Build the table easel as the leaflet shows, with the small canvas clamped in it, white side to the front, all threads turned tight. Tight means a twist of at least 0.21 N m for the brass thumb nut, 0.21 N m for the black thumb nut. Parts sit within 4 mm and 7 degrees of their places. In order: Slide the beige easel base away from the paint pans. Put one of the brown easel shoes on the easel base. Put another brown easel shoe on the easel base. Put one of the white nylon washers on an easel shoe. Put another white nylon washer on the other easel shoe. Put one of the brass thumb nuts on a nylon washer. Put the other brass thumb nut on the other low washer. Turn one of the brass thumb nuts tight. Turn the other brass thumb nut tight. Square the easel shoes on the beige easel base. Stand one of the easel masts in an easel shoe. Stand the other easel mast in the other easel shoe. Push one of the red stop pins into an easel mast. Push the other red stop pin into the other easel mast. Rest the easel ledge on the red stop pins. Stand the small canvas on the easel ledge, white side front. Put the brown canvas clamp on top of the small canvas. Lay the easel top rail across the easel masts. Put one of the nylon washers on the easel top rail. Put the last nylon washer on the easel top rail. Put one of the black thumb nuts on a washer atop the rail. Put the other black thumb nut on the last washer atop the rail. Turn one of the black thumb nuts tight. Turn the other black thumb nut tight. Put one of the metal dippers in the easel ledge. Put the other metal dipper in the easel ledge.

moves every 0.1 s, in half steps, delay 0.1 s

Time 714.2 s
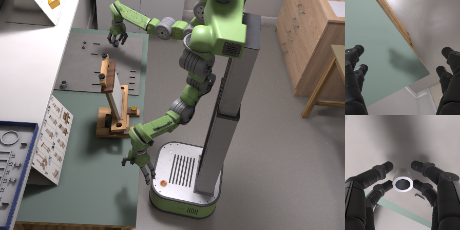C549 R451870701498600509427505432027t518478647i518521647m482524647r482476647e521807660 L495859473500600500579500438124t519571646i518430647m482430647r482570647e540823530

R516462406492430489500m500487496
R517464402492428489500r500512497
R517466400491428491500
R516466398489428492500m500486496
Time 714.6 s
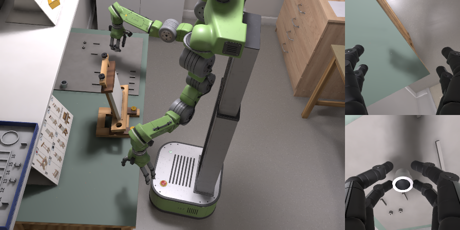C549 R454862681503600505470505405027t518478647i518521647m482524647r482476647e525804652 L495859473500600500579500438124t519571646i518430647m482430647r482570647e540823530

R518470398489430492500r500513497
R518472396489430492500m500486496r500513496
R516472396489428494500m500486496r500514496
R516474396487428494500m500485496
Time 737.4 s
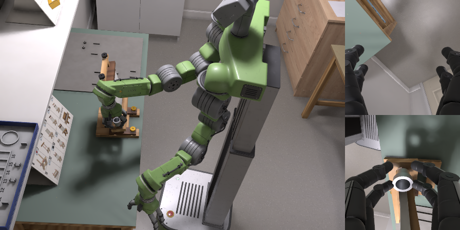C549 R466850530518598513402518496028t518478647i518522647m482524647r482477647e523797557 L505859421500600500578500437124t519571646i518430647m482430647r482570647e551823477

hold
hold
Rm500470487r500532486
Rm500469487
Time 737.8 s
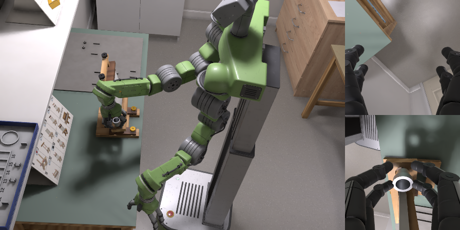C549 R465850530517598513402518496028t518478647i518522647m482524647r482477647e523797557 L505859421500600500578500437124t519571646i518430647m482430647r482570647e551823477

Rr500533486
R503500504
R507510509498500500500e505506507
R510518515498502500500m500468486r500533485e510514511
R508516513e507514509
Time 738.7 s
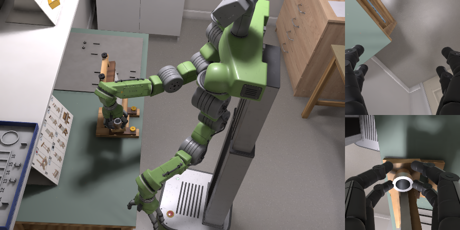C549 R467855532518598512402518497028t518478647i518522647m482524647r482477647e525801559 L505859421500600500578500437124t519571646i518430647m482430647r482570647e551823477

R506518501
hold
Rm500467485r500534484
hold
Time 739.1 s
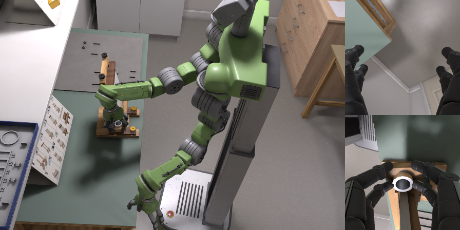C549 R468858532518598512402518497028t518478647i518522647m482524647r482477647e526803559 L505860421500600500578500437124t519571646i518430647m482430647r482570647e551823477

Rm500466485
hold
Rr500535484
R503500504
R503500506m500465484
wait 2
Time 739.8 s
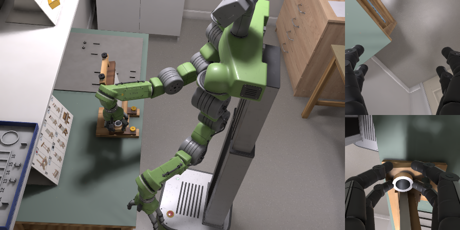C549 R468858532518598512402518497028t518478647i518522647m482524647r482477647e526803559 L505860421500600500578500437124t519571646i518430647m482430647r482570647e551823477

hold
Rt500494500i500506500m500470486r500530486
Rt500489500i500512500m500477489r500524488
Rt500489499i500512500m500479489r500521489
Rm500481490r500519490
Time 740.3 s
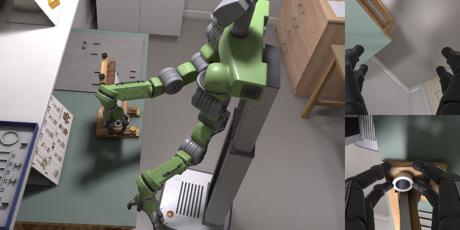C549 R468858532518598512402518497037t518473647i518526647m482524646r482477646e526803559 L505860421500600500578500437124t519571646i518430647m482430647r482570647e551823477

Rt500497500m500483492r500516492
Rm500485493r500515493
Rm500487495r500513495
Rm500488496r500511496
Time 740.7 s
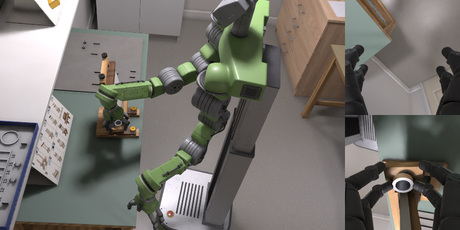C549 R468858533518598512402518497052t518466647i518534647m482524644r482476644e526803559 L505859421500600500578500437124t519571646i518430647m482430647r482570647e551823477

Rm500490497r500509497
Rm500492498r500507498
Rm500494499r500506499
Rm500496500r500504500
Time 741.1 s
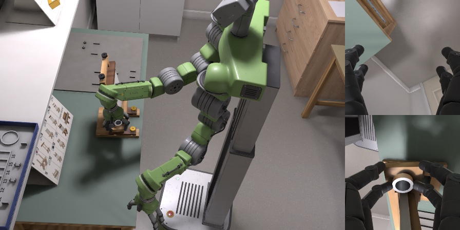C549 R468858533518598512402518497052t518466647i518534647m482524644r482476644e526803559 L505859421500600500578500437124t519571646i518430647m482430647r482570647e551823477

Rm500498501r500502501
Rm500499501r500501501
Rm500501501r500499501
Rm500502501r500497501
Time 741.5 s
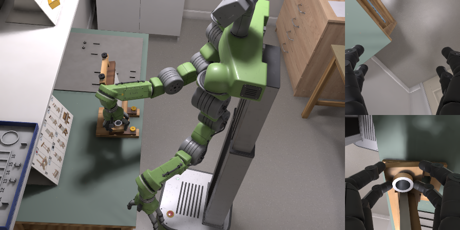C549 R468858532518598512402518497052t518466647i518534647m482526645r482475645e526803559 L505859421500600500578500437124t519571646i518430647m482430647r482570647e551823477

Rm500503501r500496501
Rm500506501r500494501
Rm500507501r500493501
hold
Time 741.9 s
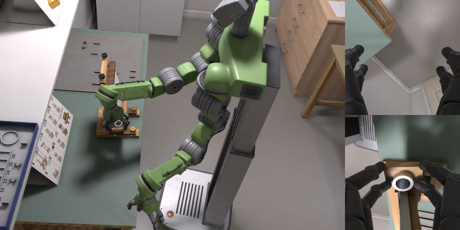C549 R468858533518598512402518497052t518466647i518534647m482528646r482471646e526803559 L505859421500600500578500437124t519571646i518430647m482430647r482570647e551823477

hold
Rm500502500
hold
hold
R500484502
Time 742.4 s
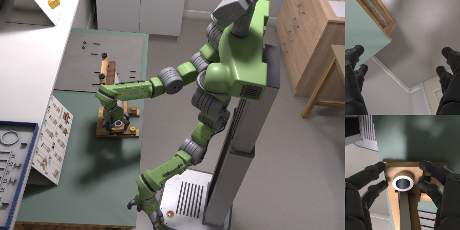C549 R468858533518598512402518497052t518466647i518534647m482534647r482466647e526803559 L505859421500600500578500437124t519571646i518430647m482430647r482570647e551823477

R498470500
R496462501
R498466502
R500478502
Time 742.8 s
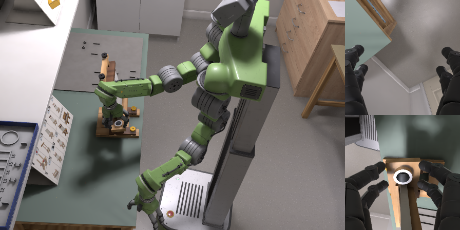C549 R467853532517598512402518497052t518466647i518534647m482535647r482466647e525800559 L505859421500600500578500437124t519571646i518430647m482430647r482570647e551823477

R500490502
hold
hold
R515488490t500498500i500503500m500502500r500497500
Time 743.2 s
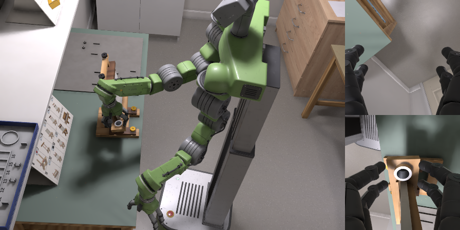C549 R466851532518598512402518497052t518466647i518534647m482535647r482466647e524798559 L505859421500600500578500437124t519571646i518430647m482430647r482570647e551823477

R529474477t500495500i500505500m500505500r500495500
R545460465i500505500
R552452457
R546456460
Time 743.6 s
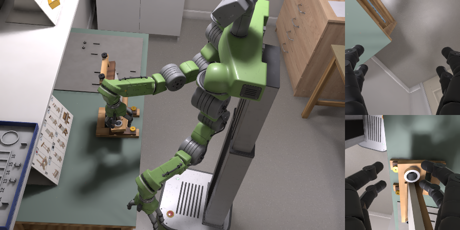C549 R472845527517598512402518497061t518461647i518538647m482538647r482462647e528796557 L505860421500600500578500437124t519571646i518430647m482430647r482570647e551823477

R536466470
R520482485e512466496 Le500502498
Re504478499
hold
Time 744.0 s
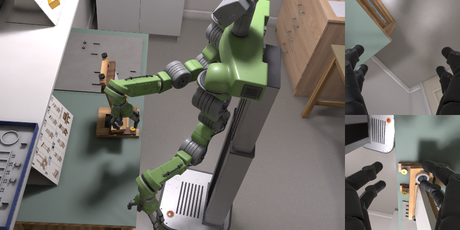C549 R478839521517598512402518497062t518461647i518539647m482539647r482461647e532789555 L505859421500600500578500437124t519571646i518430647m482430647r482570647e551823477

hold
hold
hold
hold
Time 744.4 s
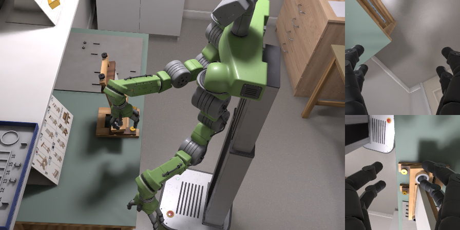C549 R478839521517598512402518497062t518461647i518539647m482539647r482461647e532788555 L505859421500600500578500437124t519571646i518430647m482430647r482570647e551823477

hold
hold
hold
hold
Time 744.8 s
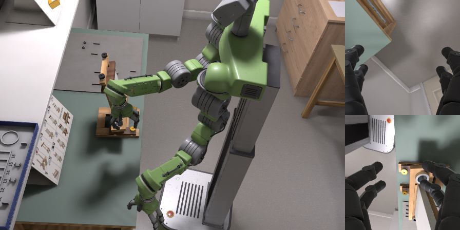C549 R478839521517598512402518497062t518461647i518539647m482539647r482461647e532788555 L505859421500600500578500437124t519571646i518430647m482430647r482570647e551823477

hold
hold
hold
hold
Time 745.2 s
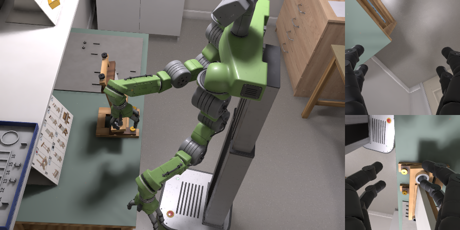C549 R478839521518598512402518497062t518461647i518539647m482539647r482461647e532788555 L505860421500600500578500437124t519571646i518430647m482430647r482570647e551823477

done
